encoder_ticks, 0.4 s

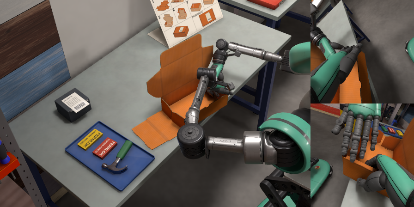R joints 73 16 -52 42 98 -94 -63, 554 -87 812, -39 8 -92, 4 100 7, 5, tips 15 41 124, 21 61 125, 4 60 124, -12 58 122, -28 60 109. L joints 88 35 -81 99 88 -69 -17, 484 26 872, -3 20 -98, -20 96 21, 31, tips 55 -104 74, 27 -144 97, 4 -157 96, -17 -142 102, -40 -123 85. Torso joints 202. Base. Camera -291 1026 2140, 54 -46 -70, -69 -72 -6
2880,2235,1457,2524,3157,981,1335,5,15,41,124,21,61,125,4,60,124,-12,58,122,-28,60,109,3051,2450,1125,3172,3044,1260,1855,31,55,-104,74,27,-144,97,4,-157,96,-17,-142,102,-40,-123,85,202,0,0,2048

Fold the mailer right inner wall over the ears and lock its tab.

2906,2172,1446,2371,3157,952,1288,0,17,52,119,21,58,123,4,60,124,-12,57,121,-28,60,109,3061,2413,1107,3133,3036,1226,1860,30,56,-104,74,27,-142,99,4,-156,96,-18,-144,98,-40,-122,86,200,0,0,2048
